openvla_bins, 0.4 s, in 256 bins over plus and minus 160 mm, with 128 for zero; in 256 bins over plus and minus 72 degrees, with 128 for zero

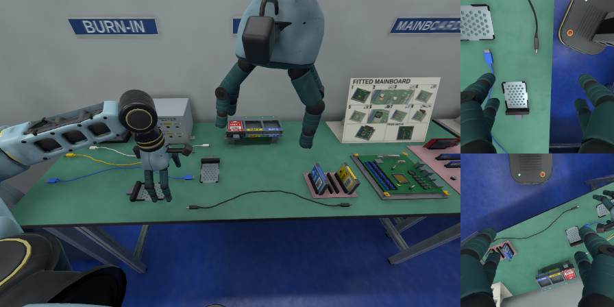R 50 -46 251, 0 72 69, -93 -26 27, 102, tips 19 -59 132, 19 60 132, -19 60 132, -19 -60 132. L -181 74 507, 1 72 70, 0 70 -72, 102, tips 19 59 132, 19 -60 132, -19 -60 132, -19 60 132. Base. Camera 576, 0 -72 -69

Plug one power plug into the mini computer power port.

157 154 176 128 141 140 153 128 140 128 128 118 128 128 118 128 128 138 128 140 139 139 128 128 128 158 128 118 128 128 137 128 128 137 128 128 119 128 128 128 128
